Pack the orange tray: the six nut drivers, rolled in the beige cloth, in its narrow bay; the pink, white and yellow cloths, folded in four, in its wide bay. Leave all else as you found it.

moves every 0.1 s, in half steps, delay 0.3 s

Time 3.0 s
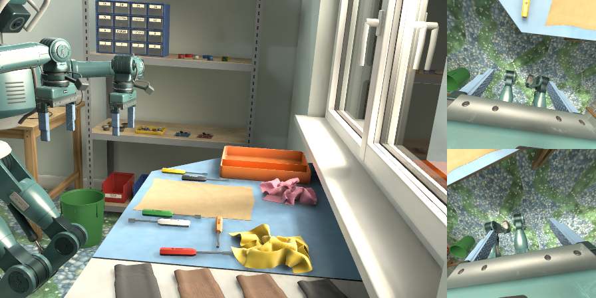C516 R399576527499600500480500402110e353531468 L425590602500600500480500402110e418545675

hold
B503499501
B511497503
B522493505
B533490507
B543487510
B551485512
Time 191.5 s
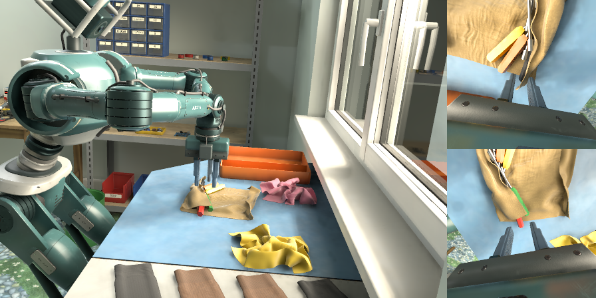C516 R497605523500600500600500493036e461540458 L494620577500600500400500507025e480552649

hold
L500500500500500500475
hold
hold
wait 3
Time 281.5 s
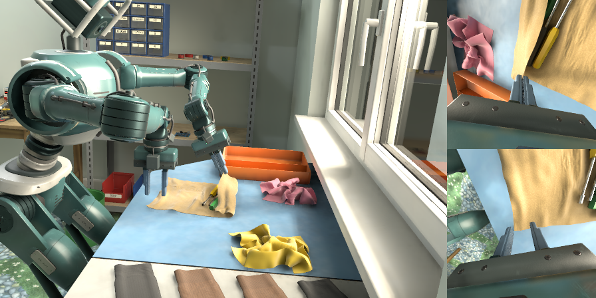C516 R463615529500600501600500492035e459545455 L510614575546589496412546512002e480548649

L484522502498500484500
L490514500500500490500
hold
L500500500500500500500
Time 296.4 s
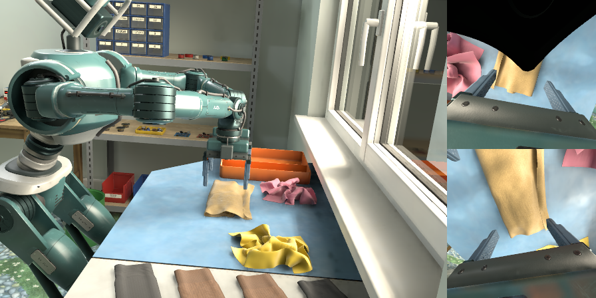C516 R510608532500600491600500492100e470540474 L513608565498595470400500507100e480552648

R500500500
hold
L499500498
R499500496500502500500 L499500496 B500501501
R497500490 L497500490500502500500 B500502503
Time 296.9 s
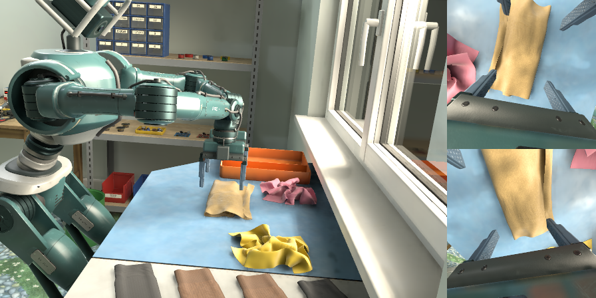C516 R508610533499599490600500493100e471541475 L511610564498594466400500508100e479554650

R497500482500502500500 L498500484 B501504505
R495500476500502500500 L497500477500502500500 B501506507
R493500470500504500500 L497500470498504501500 B501508509
R492500466500506500500e484494469 L496500465498504501500 B501509511
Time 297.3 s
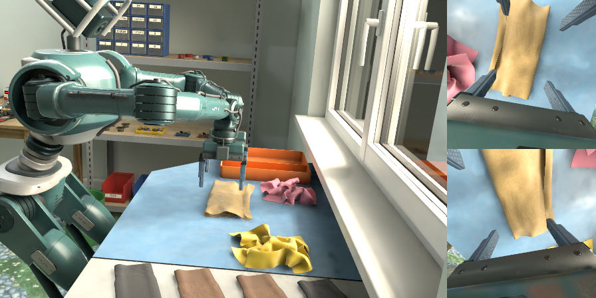C516 R508610533499600490600500493100e471541474 L510610564497594466400500508100e479554650

R491500459500506500500e482492466 L494500459500504500500 B502510513
R488500454500504500500e479494463 L495500454502506499500 B502511514
R487500450500506500500 L494500449500506500500 B502513515
R487500447500506500500 L493500448500506500500 B502514516
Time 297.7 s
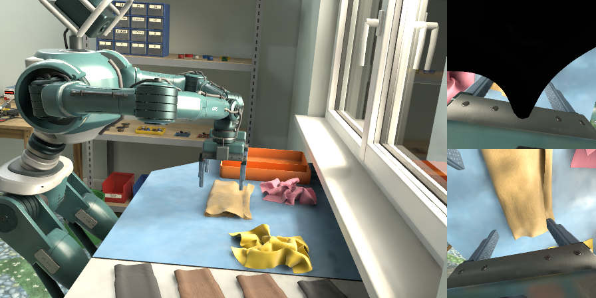C516 R508610533499600490600500492100e471540474 L510610564497594466400499508100e480555650

R486500445498506501500 L492500443499506498500 B502515517
R485500441498508501500 L492500440499508498500e512494450 B502515518
R484500439500508500500 L491500439500508500500 B503515519
R483500438500508500500 L492500436500508500500 B503516520
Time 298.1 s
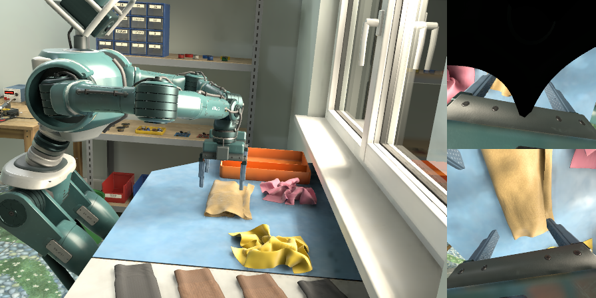C516 R508610533499600490600500493100e471540474 L510610564497594466400500507100e480555650

R484500437500508500500 L492500436500508500500 B502516520
R484500439500508500500e460498455 L491500439500506500500 B502516519
R484500439500506500500e461496459 L491500439500506500500 B502515518
R486502443498506501500 L494502442500508500500 B503515518
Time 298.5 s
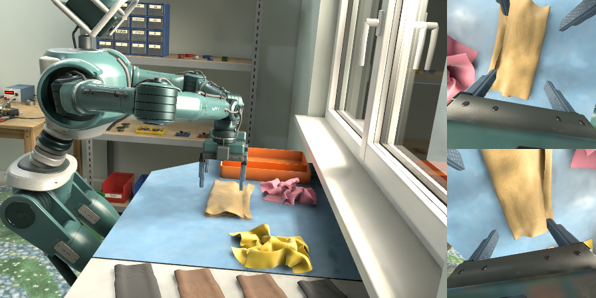C516 R508610533499600490600500493100e471540475 L511610564497594466400500508100e479554650

R486500445500508500500 L492500443500508500500 B503514518
R486500448500506500500 L493498448500506500500 B502514517
R487500450500506500500 L492500450499506498500 B501513515
R489500456500506500500 L493500455499506498500 B502511513
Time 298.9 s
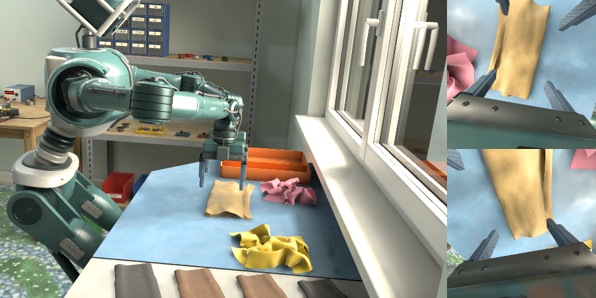C516 R508610533499600490600500493100e469540476 L510610564497594466400500508100e477555649

R491500462500504500500 L497500460500504500500 B502510512
R492502466498504501500 L496500465500504500500 B501509511
R494500472498504501500 L497500472 B501507509
R495500476 L497500477500502500500 B501505507
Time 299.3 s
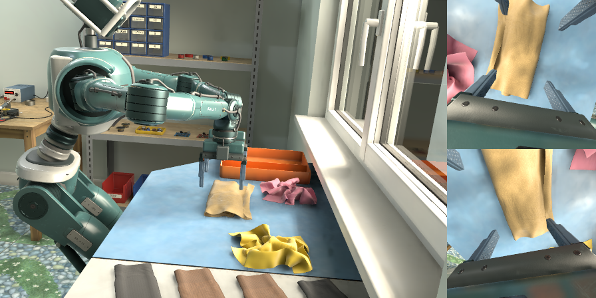C516 R508610533500600490600500493100e466542478 L510610565498594466400500508100e475555648

R497502482500502500500 L498500484 B501504505
R497500492 L498500491
B500501501
hold
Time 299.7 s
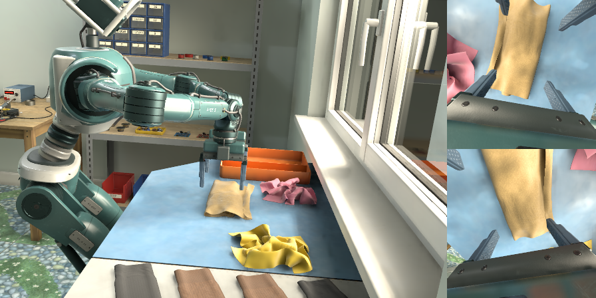C516 R508610533499599490600500493100e464543479 L510610565498594466400500507100e473556647

R502500499
hold
R500500500
hold
hold
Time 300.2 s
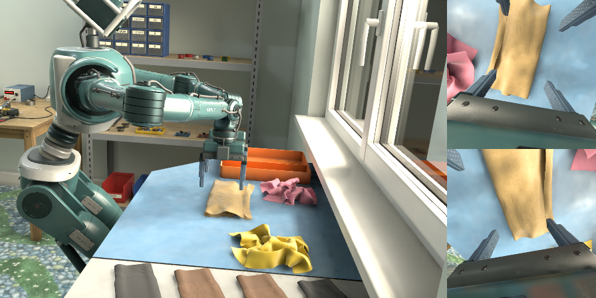C516 R508610534499599490600500493100e464543480 L510610565498594466400500507100e472556647

R499512498500500500497 L499512496500500500497
R499526498500502500496 L500526490500502500496
R499530496 L498530487
R500526497 L499526488
R499524498 L500524490
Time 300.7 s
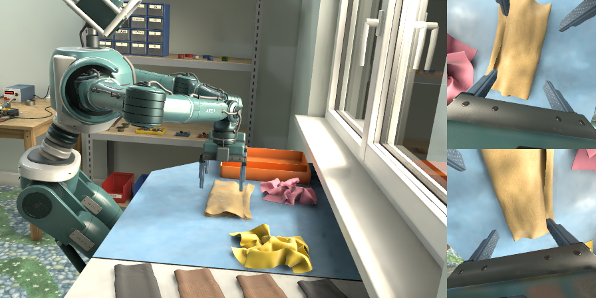C516 R508611534499599490600500493099e464543480 L510611565498594466400500507097e472556646

R499524498 L500524493
R500520497 L500520493
R500516497 L501516494
R502516499 L499514496
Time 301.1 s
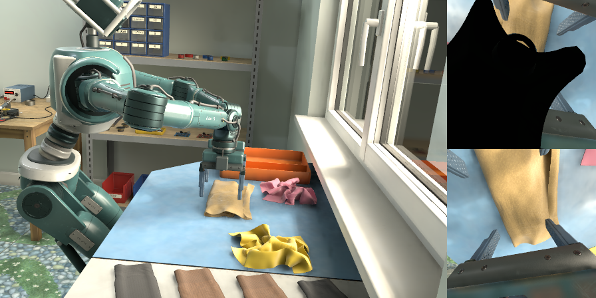C516 R508617533499599490600500492096e464545480 L510617562497594466400500508096e471560643

R499516498 L499512496
R499514498 L500512497
R499510498 L500510497
R500506500
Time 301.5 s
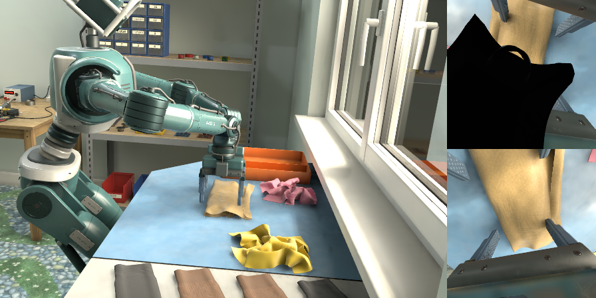C516 R508621533499599490600500492096e464546480 L510621561497594466400500508096e471562641

L500502500
hold
hold
hold
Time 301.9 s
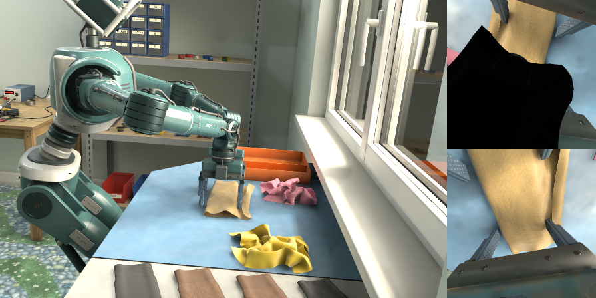C516 R508623532499599490600500492096e465547480 L510623560498594466400500508096e470563640

R500500500500500500492 L500500500498500501492
hold
L500500500500500500500
hold
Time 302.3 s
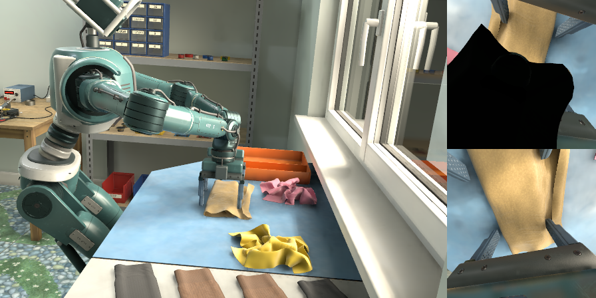C516 R508623532499599490600500492096e465547480 L510623560498594466400500508096e470563641

hold
R500500500500500500493 L500500500500500500493
hold
hold
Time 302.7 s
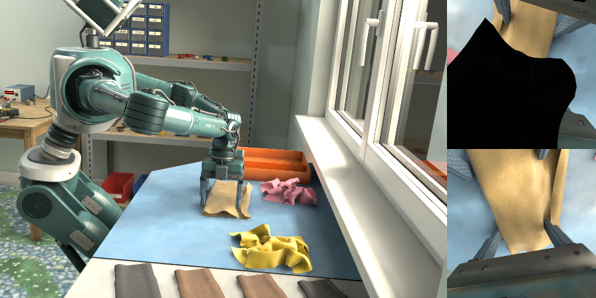C516 R508623532499599490600500492088e465547480 L510623560497594466400500508088e470563641

hold
R500500500500500500491 L500500500500500500492
hold
hold
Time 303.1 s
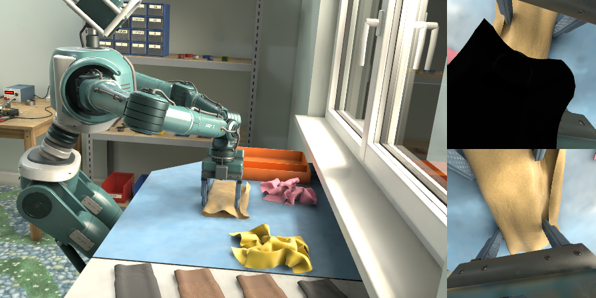C516 R508623532499599490600500492081e465547480 L510623560498594466400500508081e470563641

hold
R500500500500500500494 L500502500500500500493
hold
hold
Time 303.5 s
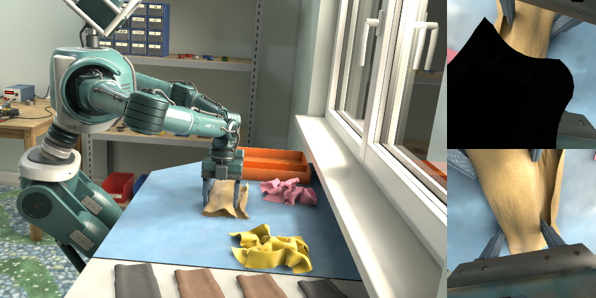C516 R508623532499599490600500492072e465547480 L510623560498594466400500508073e470563641

hold
R500502500500500500492 L500500500500500500492
hold
hold
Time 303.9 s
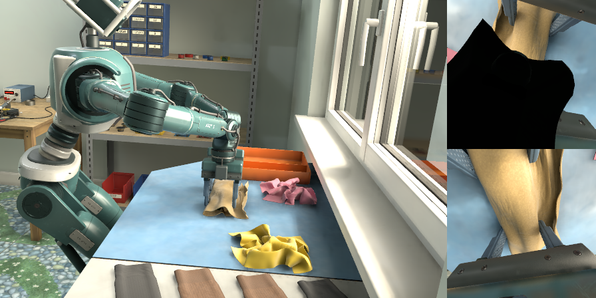C516 R508623532499599490600500492066e465547480 L510623560498594466400500508067e470563641

hold
R500500500500500500494 L500500500500500500493
hold
hold
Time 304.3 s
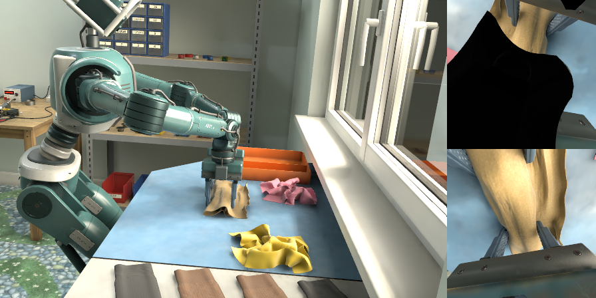C516 R508623532499599490600500492058e465547480 L510623560498594466400500508059e470563641

hold
R500500500500500500492 L500500500500500500492
hold
L500502500
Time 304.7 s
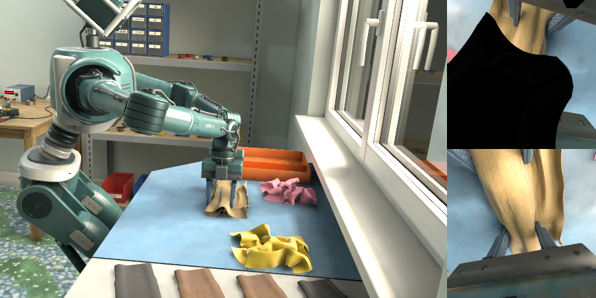C516 R508623532500599490600500492053e465547480 L510623560498594466400500508052e470563641

hold
R499500498500500500490 L500502500501500502490
L500502500501500502490
hold
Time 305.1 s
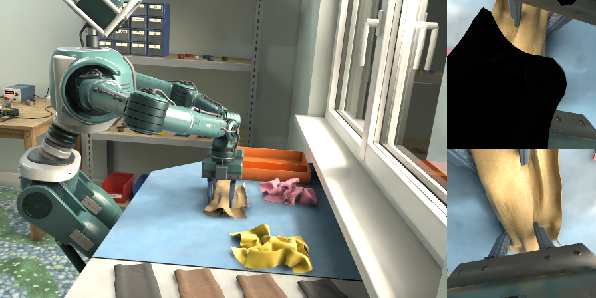C516 R508623532499599490600500492048e465547480 L510622560498594466400501508047e470563641

R500502500
hold
hold
R500500500500500500492 L500500500500500500493
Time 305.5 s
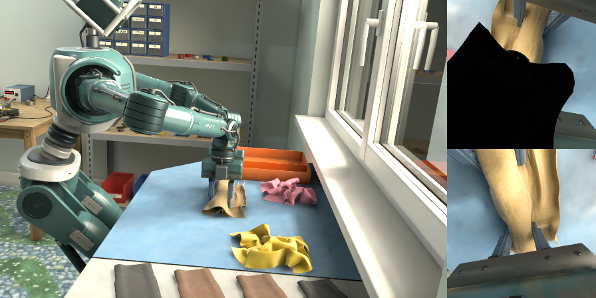C516 R508623532499599490600500492039e464547480 L510623560497594466400500508037e470563640

R500502500500500500490 L500500500500500500490
R500502500500500500490 L500500500500500500490
hold
R502504499
R502504499500500500490 L500504500500500500490
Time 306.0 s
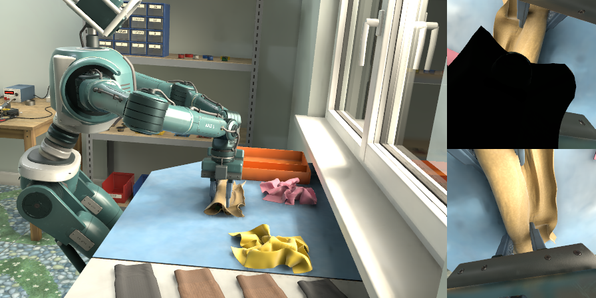C516 R508623532499599490600500492029e465547480 L510622560497594466400500508031e470563641

L500506500500500500490
R504506499499500498490 L501506502501500502490
R502506499500500500490 L501510502501500502490
R502506499500500500490 L501510502500500500490
